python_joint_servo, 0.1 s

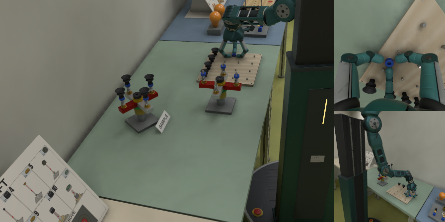R joints -53 12 68 -39 -64 -107, 362 274 9, 0 0 -100, -99 13 0, 29, tips 0 -23 136, 20 12 136, -19 11 136. Torso joints 813. Base. Camera -1213 316 877, 79 15 -59, 10 -99 -12
arm.servo_j([-0.928, 0.201, 1.195, -0.675, -1.109, -1.863])
arm.gripper.move(0.029)
arm.move_thumb(0.000, -0.023, 0.136)
arm.move_index(0.020, 0.012, 0.136)
arm.move_middle(-0.019, 0.011, 0.136)
torso.move(0.813)
base.move(0.000, 0.000, 0.000)

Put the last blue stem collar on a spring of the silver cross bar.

arm.servo_j([-0.928, 0.202, 1.192, -0.677, -1.108, -1.861])
arm.gripper.move(0.021)
arm.move_thumb(0.000, -0.018, 0.137)
arm.move_index(0.016, 0.010, 0.137)
arm.move_middle(-0.015, 0.009, 0.137)
